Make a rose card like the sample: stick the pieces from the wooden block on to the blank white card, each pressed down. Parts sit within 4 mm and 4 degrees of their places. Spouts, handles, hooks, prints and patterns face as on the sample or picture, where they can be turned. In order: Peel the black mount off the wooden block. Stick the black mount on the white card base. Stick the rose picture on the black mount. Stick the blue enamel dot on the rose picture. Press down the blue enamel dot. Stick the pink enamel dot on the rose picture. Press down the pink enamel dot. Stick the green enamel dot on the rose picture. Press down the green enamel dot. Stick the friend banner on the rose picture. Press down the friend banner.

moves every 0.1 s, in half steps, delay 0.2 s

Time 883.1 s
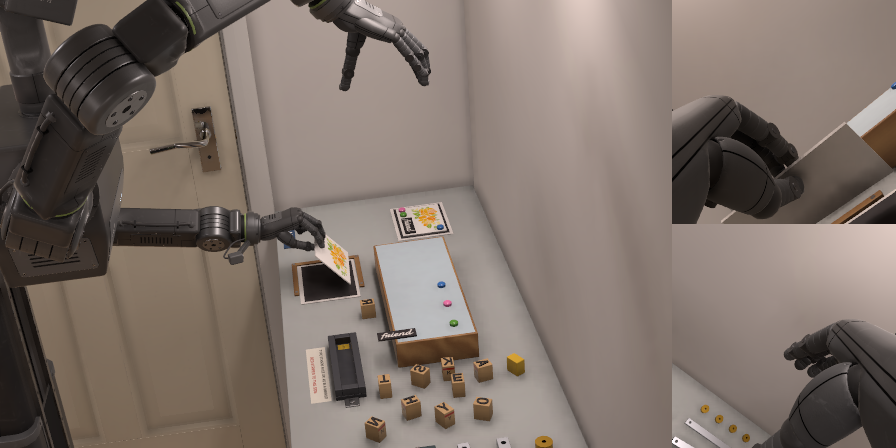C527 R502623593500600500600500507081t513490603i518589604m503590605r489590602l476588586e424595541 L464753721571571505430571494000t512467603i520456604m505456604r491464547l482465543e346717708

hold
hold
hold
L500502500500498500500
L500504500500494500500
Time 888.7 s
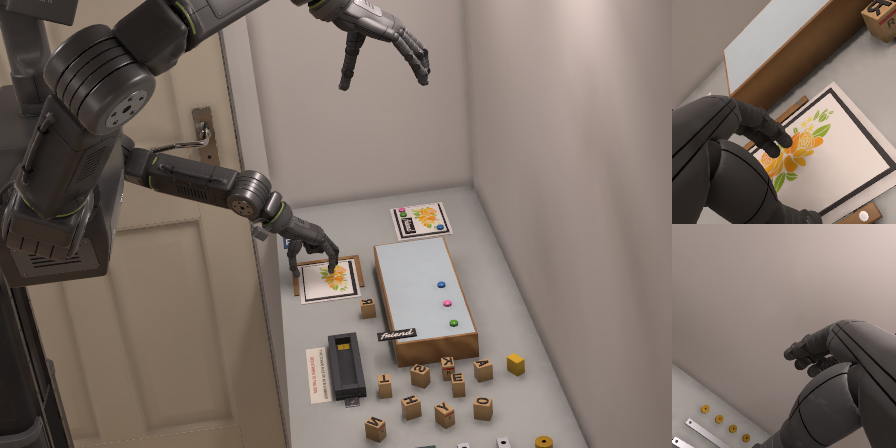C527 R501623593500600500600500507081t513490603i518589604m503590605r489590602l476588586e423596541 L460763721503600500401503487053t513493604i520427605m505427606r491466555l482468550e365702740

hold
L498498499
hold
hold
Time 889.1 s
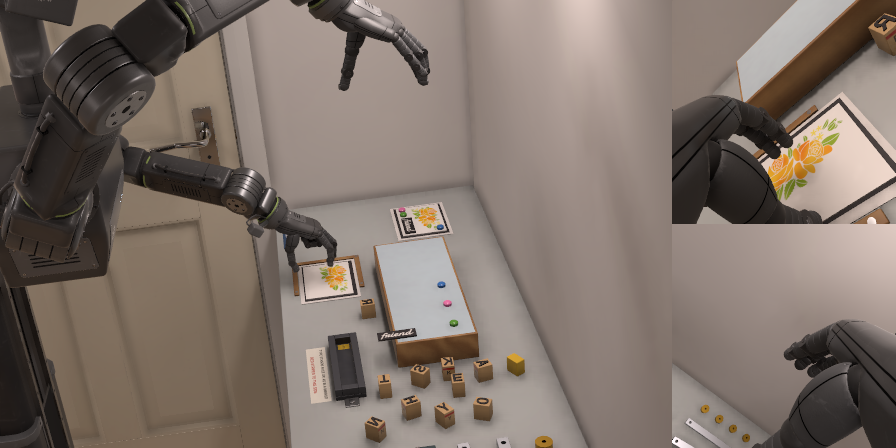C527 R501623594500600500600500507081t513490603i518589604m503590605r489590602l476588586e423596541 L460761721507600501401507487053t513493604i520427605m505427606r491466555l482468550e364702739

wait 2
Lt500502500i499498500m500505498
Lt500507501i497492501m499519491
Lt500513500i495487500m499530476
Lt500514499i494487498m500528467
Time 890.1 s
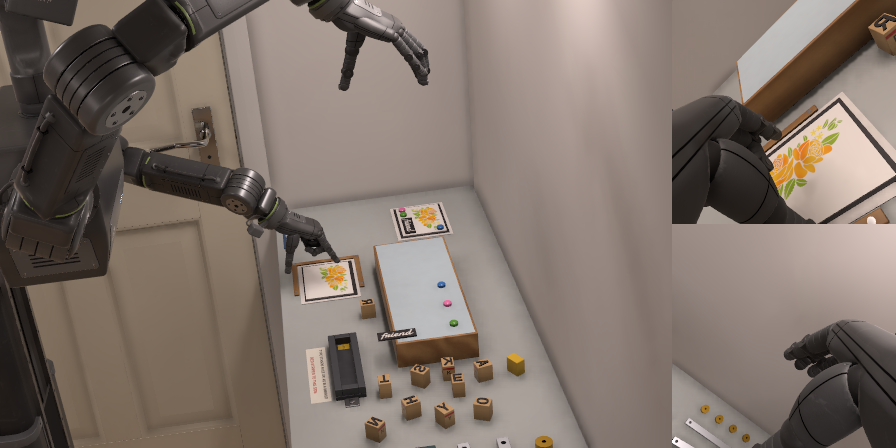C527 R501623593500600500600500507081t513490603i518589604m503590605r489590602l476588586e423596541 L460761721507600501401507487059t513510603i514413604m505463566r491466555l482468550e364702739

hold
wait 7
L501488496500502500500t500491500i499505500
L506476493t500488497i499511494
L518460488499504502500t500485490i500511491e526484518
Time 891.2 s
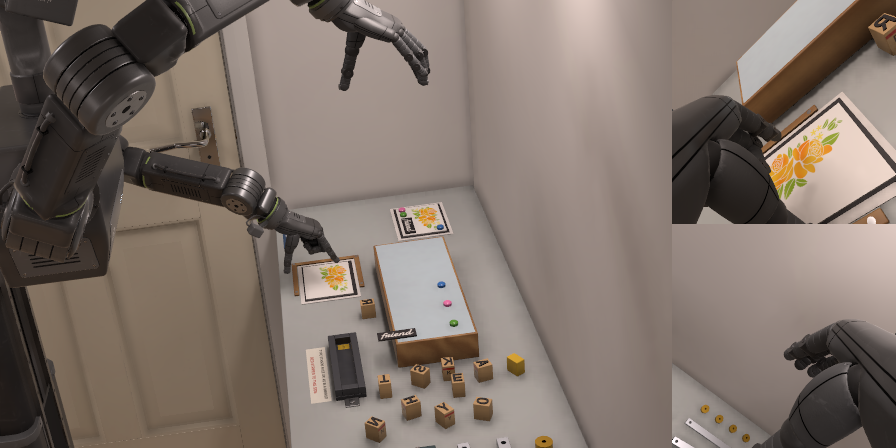C527 R501623593500600500600500507081t513490603i518589604m503590605r489590602l476588586e423596541 L460761721507600501401507487059t513510603i513413605m505463563r491466555l482468550e364702740

L532452482499506502500t500487488i500508488
L558454468499508502500t501489490i501508490
L580464456499508502500t501489495i501510494
L600478444499508504500t501491498i501510497
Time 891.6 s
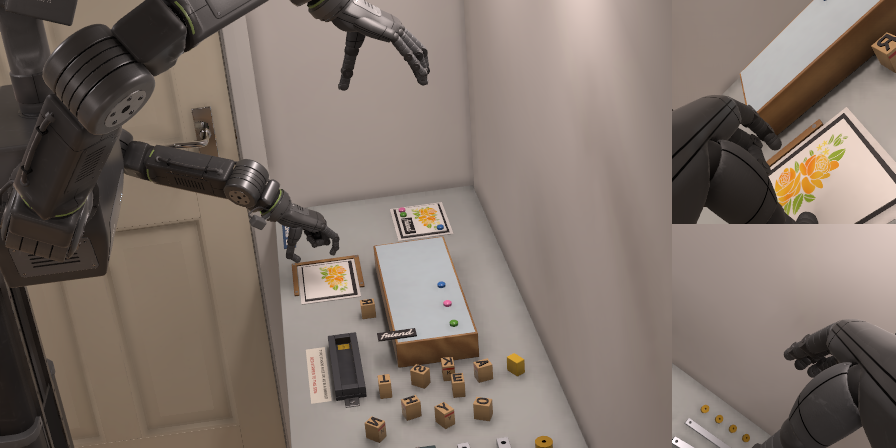C527 R501623594500600500600500507081t513490603i518589604m503590605r489590602l476588586e423595541 L464755719506600501401506490033t513491593i512428595m505463563r491466555l482468550e370700742

L610488437501508504500t500496500i500505500
L616494432501510502500t500499500i501505500
L618496431499510502500i501505500
L618496431499510502500t500499500
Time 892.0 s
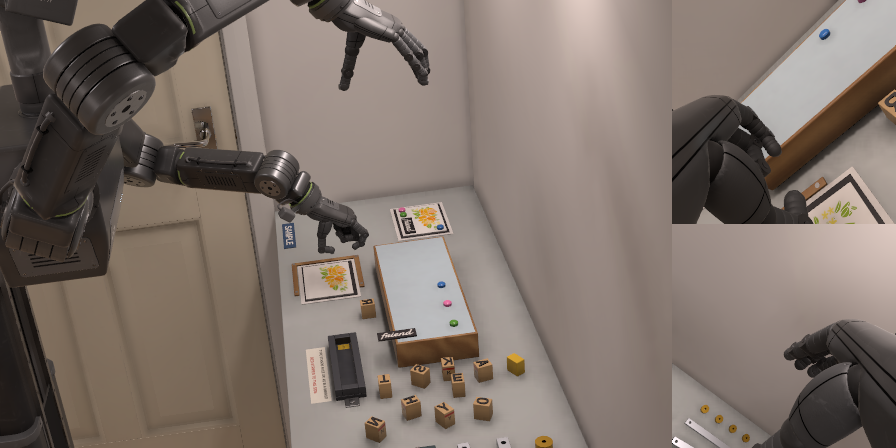C527 R501623594500600500600500507081t513490603i518589604m503590605r489590602l476588586e423595541 L481752710503600500400503494019t514482591i514439592m505463563r491466555l482468550e389708734

L616496432499510502500t500497500i500502500
L613498435499508502500t500498500
L606502440499508502500t500498499i500503499m500500499r500500499
L588512449500506500500t500499500i500501500r500501500
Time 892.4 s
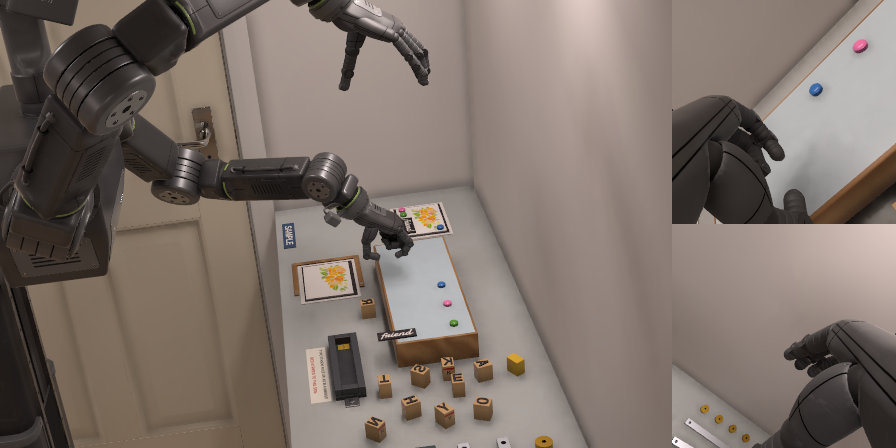C527 R501623593500600500600500507081t513490603i518589604m503590605r489590602l476588586e423595541 L502752698501600500400501500015t514481591i514443591m505463563r491466555l482468550e410711722

L569522459500506500500t500499500i500502500
L545528473t501499500i500499500r500500501
L526528482i500499500m500500501
L510520492t500499500
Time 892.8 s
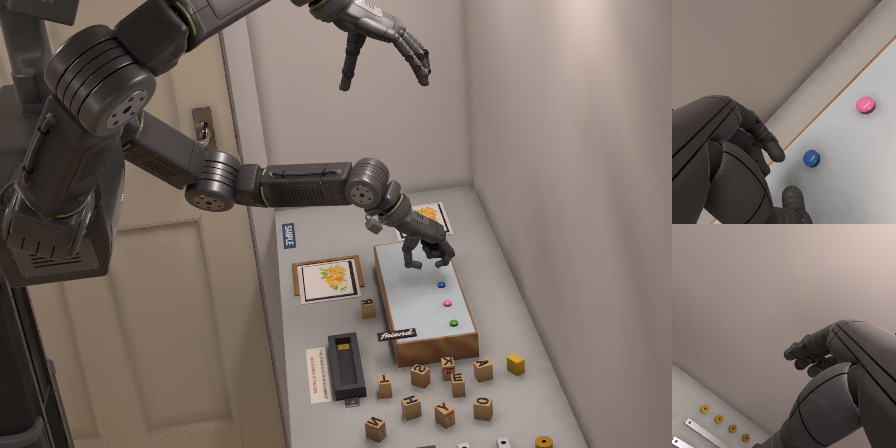C527 R502623593500600500600500507081t513490603i518589604m503590605r489590602l476588586e423595541 L517754689500600500400500504012t514479590i514444591m505464562r491467555l482468550e423709711

hold
hold
hold
hold
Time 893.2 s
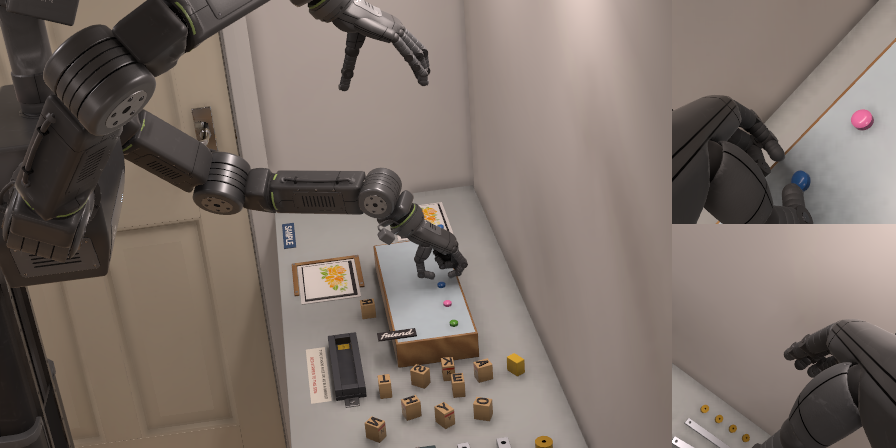C527 R501623593500600500600500507081t513490603i518589604m503590605r489590602l476588586e423595541 L520757688500600500400500504012t514478590i514443591m505464563r491466556l482468550e424709709

hold
L496508499
L496516499
L496520499
L498516499t500497500i500502500
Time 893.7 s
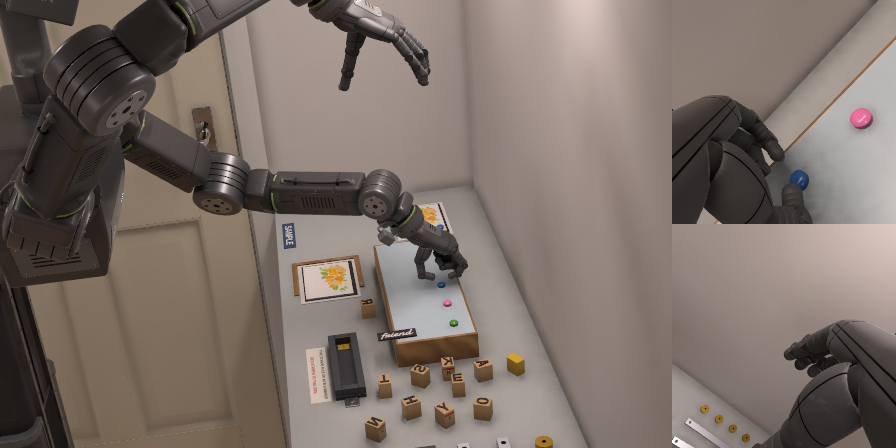C527 R501623593500600500600500507081t513490603i518589604m503590605r489590602l476588586e423595541 L520759688500600500400500504012t514478590i514443591m505464563r491466556l482468550e424709709

L498512499t500495500i500505500
hold
L498502501i501505500
L498500501t500503500i500505500
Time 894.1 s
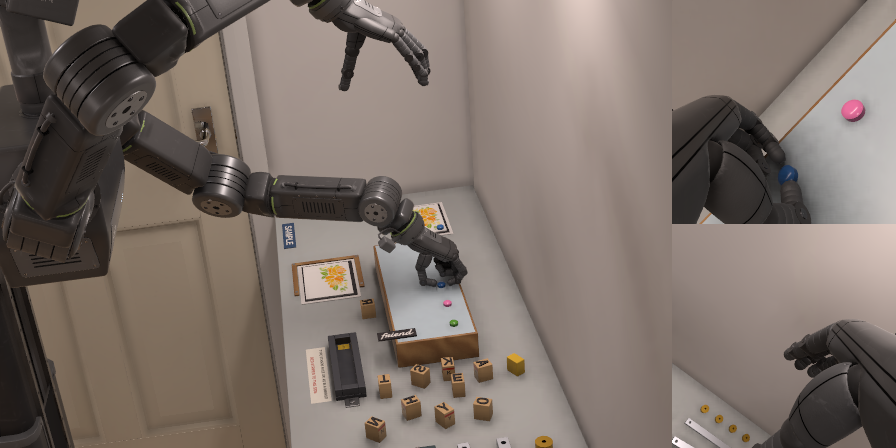C527 R501623593500600500600500507081t513490603i518589604m503590605r489590602l476588586e423595541 L520761688500600500400500504006t514474590i515447592m505464563r491466556l482468550e424710708

Li500505500
Lt500501500i500501500
Lt501497499i501502498m500500498r500500498l501499499
Lt501496498i501502498m500500497l501500498
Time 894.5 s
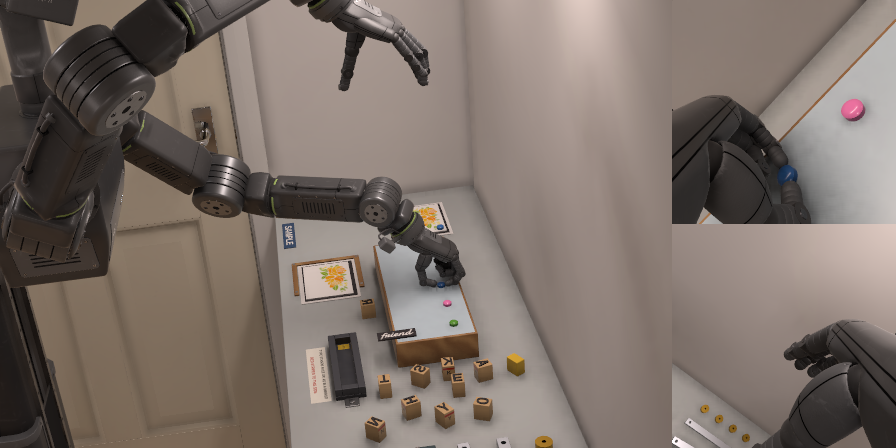C527 R501623593500600500600500507081t513490603i518589604m503590605r489590602l476588586e423595541 L520761688500600500400500504006t514476590i515450591m505464562r491466556l482468550e424710708

Lt501496499i501504499r500500497l501500498
Lt500497499m500500497l500500498
Li500504499r500500498l500500498
L498496499t500497499m500500497r500500498l500500498
L498494499r500500498
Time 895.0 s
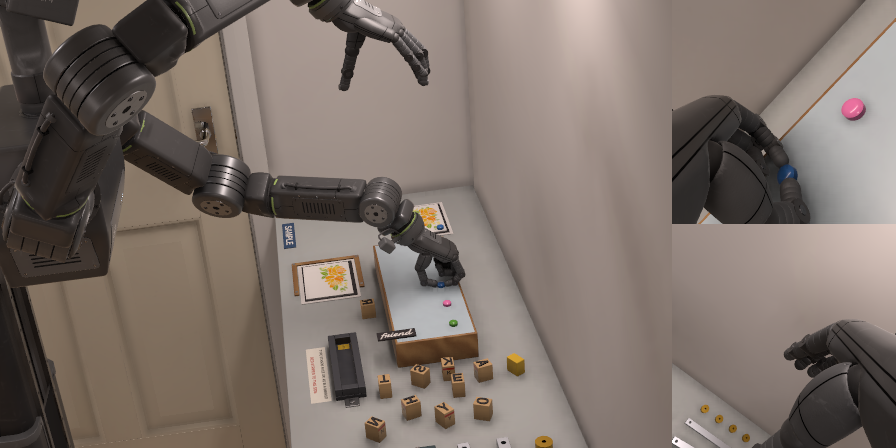C527 R501623593500600500600500507081t513490603i518589604m503590605r489590602l476588586e423595541 L520761688500600500400500504004t515474590i516451591m505464559r491466553l482467547e424710708

L498492499m500500497r500500498l501499498
L498488501
L498486501t501496499i501505498m500499498r500499498l500499499
L498480499
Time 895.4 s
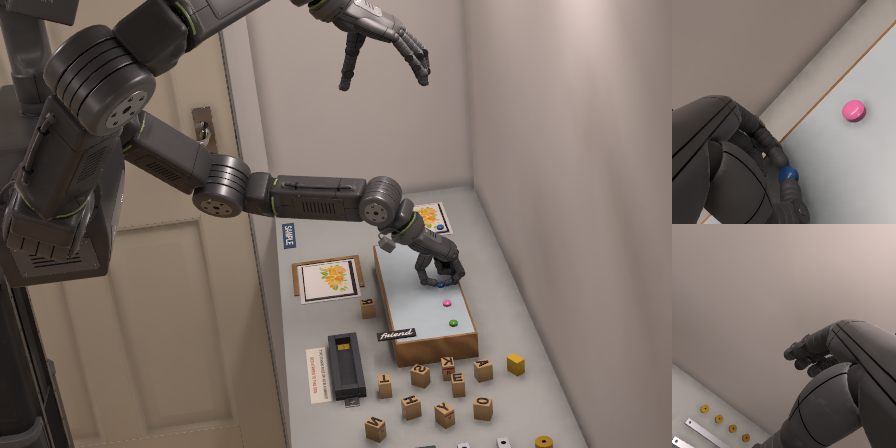C527 R501623593500600500600500507081t513490603i518589604m503590605r489590602l476588586e423595541 L520761688500600500400500504004t514474590i515451592m505463555r492466550l482467545e424709708

L498476499
L498480499
hold
hold
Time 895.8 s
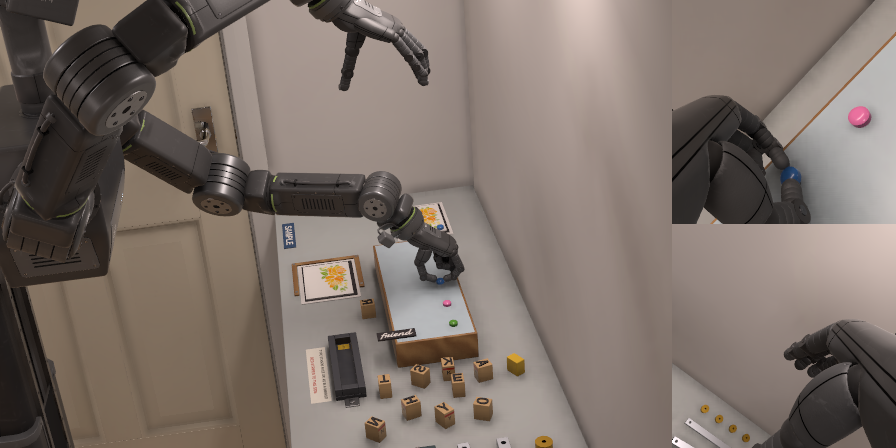C527 R501623593500600500600500507081t513490603i518589604m503590605r489590602l476588586e423595541 L520757688500600500400500504005t515475591i516452592m505463554r492465549l482466544e424709709

hold
hold
L483492508
L467486516
L445484528
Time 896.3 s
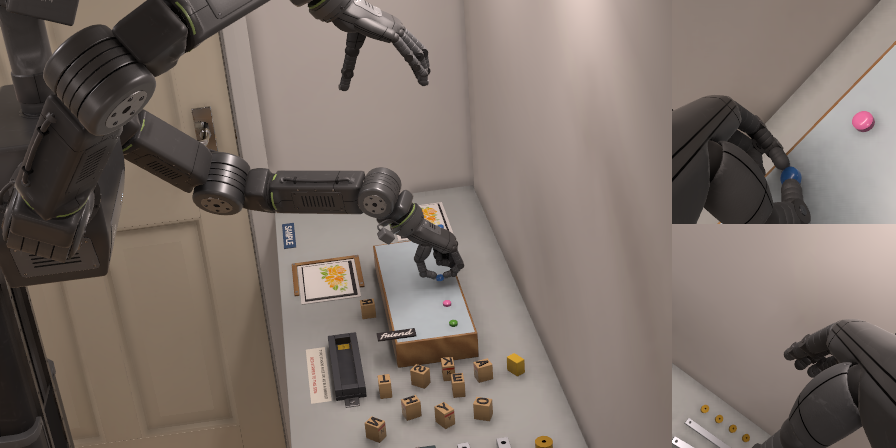C527 R501623593500600500600500507081t513490603i518589604m503590605r489590602l476588586e423595541 L520757688500600500400500504005t515475591i516452592m505463554r492465549l482466544e424709710

L428488536
L411494546
L401498550t500495498r500499499
L396500555
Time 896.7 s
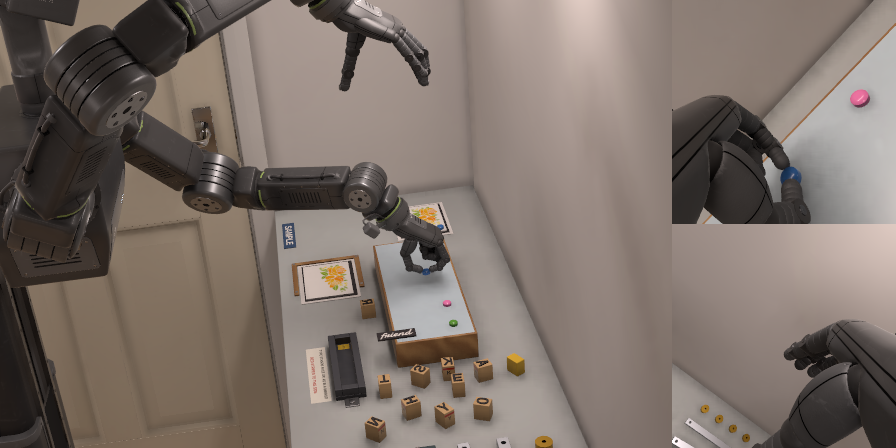C527 R501623593500600500600500507081t513490603i518589604m503590605r489590602l476588586e423595541 L510754693500600500400500504005t515475591i516452592m505463554r492465549l482466544e413711718

L394502554
L394508554e407478568
L397518553e408472562
L413538545
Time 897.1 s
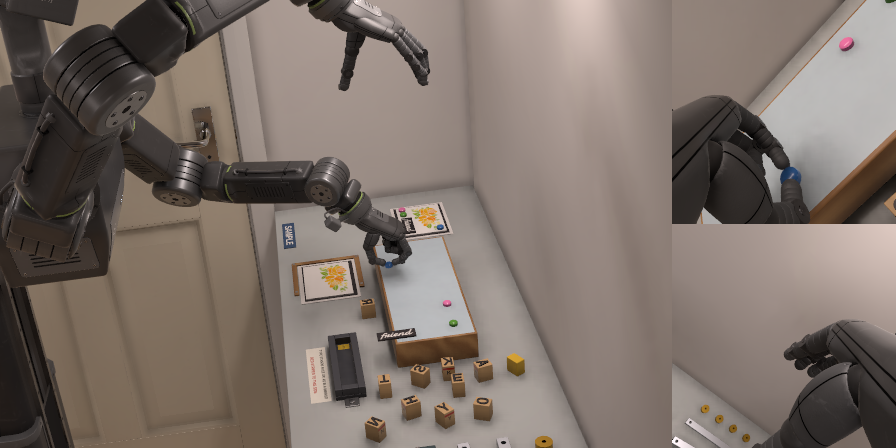C527 R501623593500600500600500507081t513490603i518589604m503590605r489590602l476588586e423595541 L493755702501600500400501504005t515474591i516452592m505463554r492465548l482466544e396710730

L433558534
L457566521
L474564512
L486548505
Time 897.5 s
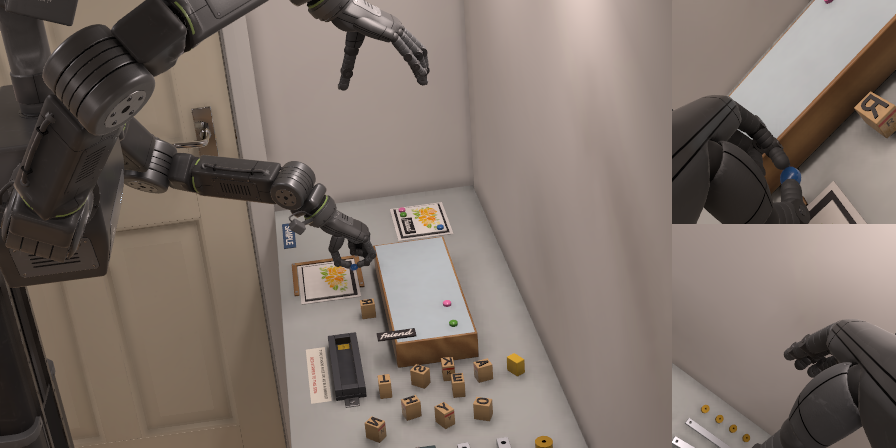C527 R501623594500600500600500507081t513490603i518589604m503590605r489590602l476588586e423596541 L479762709500600500400500504005t515474591i516452592m505463554r492465548l482466544e385708736

L491534502502500501500
L494518500
hold
hold
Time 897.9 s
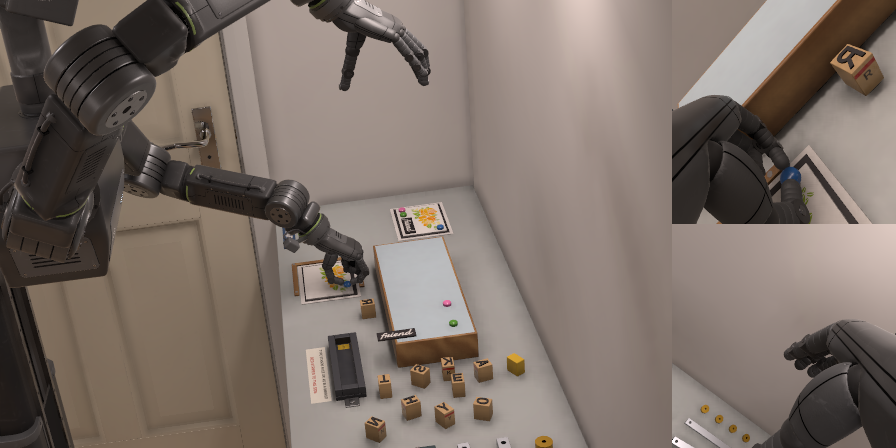C527 R501623593500600500600500507081t513490603i518589604m503590605r489590602l476588586e423596541 L476770711500600500400500504005t515474591i516452592m505463554r492465548l482466544e383709734

hold
L498502499
L498504499
L498506499
L498506499
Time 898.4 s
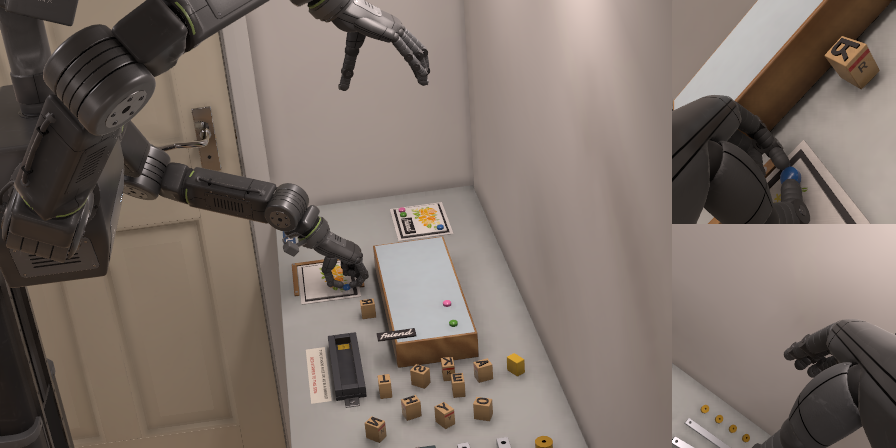C527 R501623593500600500600500507081t513490603i518589604m503590605r489590602l476588586e423596541 L476771711500600500400500504005t515474591i516452592m505463554r492465548l482466544e383710734

hold
Lt500496499i500503499
Lt500499500i500501500
Lt500501500i500499500
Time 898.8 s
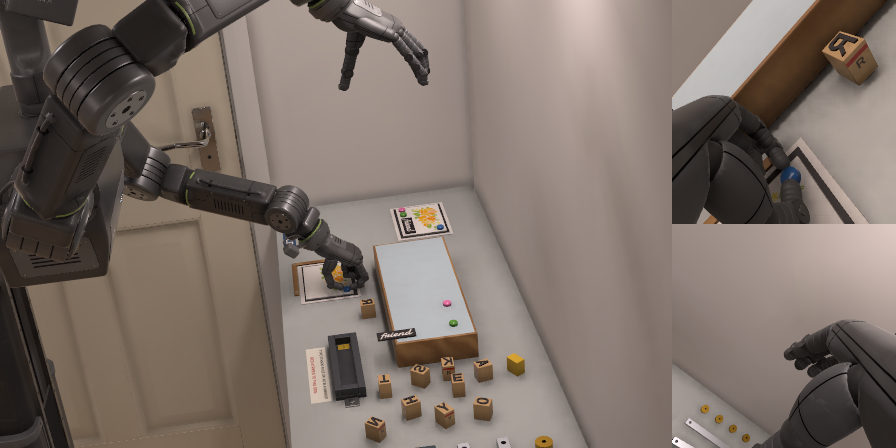C527 R501623593500600500600500507081t513490603i518589604m503590605r489590602l476588586e423596541 L476772711500600500400500504005t514474591i515452592m505463554r492465548l482466544e383710733

Lt500502500
Lt500503500i500498500
Lt500503500i500497500
Li499494500m500501502r500500501l500500501
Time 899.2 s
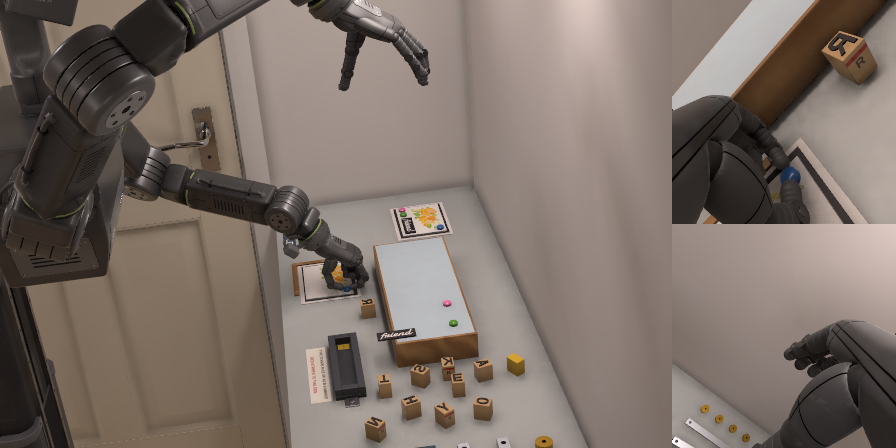C527 R501623593500600500600500507081t513490603i518589604m503590605r489590602l476588586e423596541 L476772711500600500400500504006t514476591i515451592m505463554r492465548l482466544e383710733

Lt501500500m500500505r500501504
Lt500499500m500501506r500501503l501502503
L498494499m500500505l501502503
L498488499t500497500i501503500m500500504r500501504l500501504
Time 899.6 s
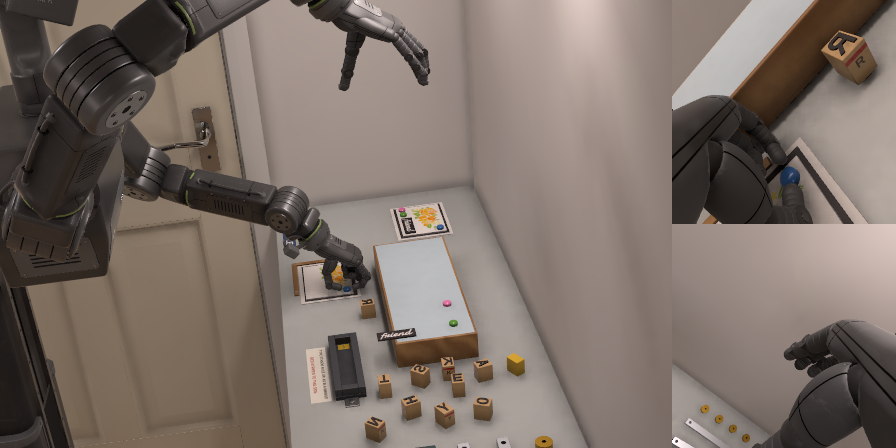C527 R501623593500600500600500507081t513490603i518589604m503590605r489590602l476588586e423596541 L476772711500600500400500504011t515477591i515445592m505463557r492465551l482466545e383710733

L498486499t500495500i501505500
L496488499i500505500
L496490499500498500500i500505500
Li500505500
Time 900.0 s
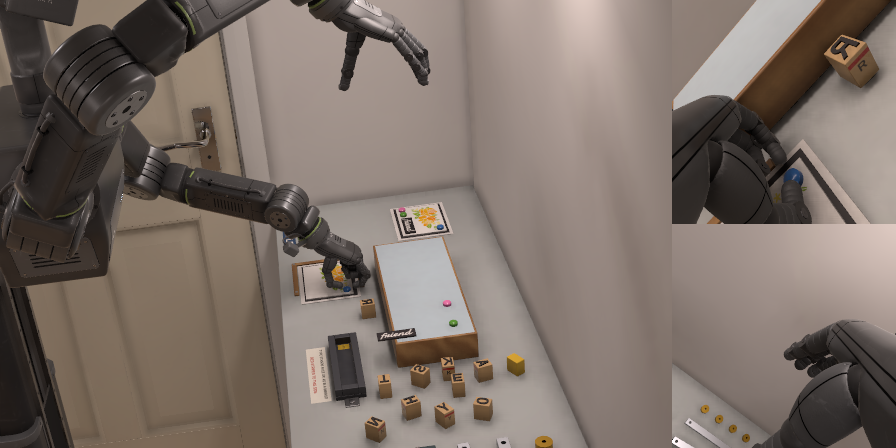C527 R501623593500600500600500507081t513490603i518589604m503590605r489590602l476588586e423596541 L476771711500600500400500504005t515474591i515448592m505463562r492467555l482468549e383709734

Lt500499500i501505500
L500500500t500497500i501505500
L500504500t500496500i501505499
L498506499t500496500
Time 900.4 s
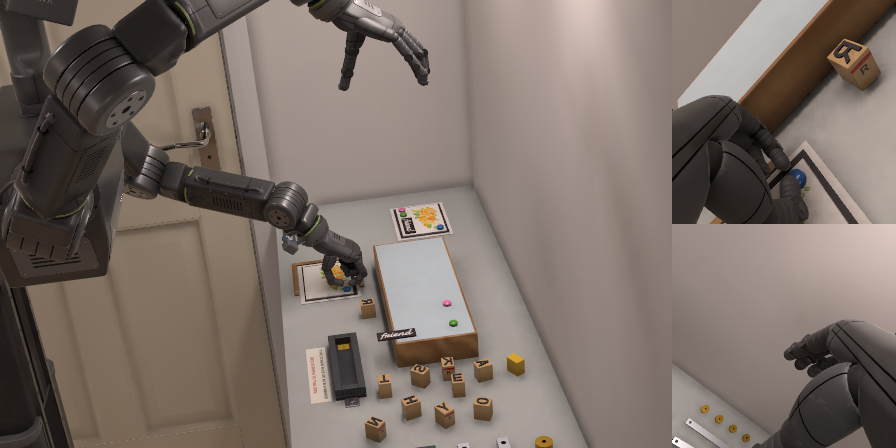C527 R501623593500600500600500507081t513490603i518589604m503590605r489590602l476588586e423596541 L476770711500600500400500504000t515471591i516454592m505463562r492467555l482468550e383709734

L498508499t500496500
L498508499t500496500
L498506499t500497500
Lt500498498i500503498m500500499
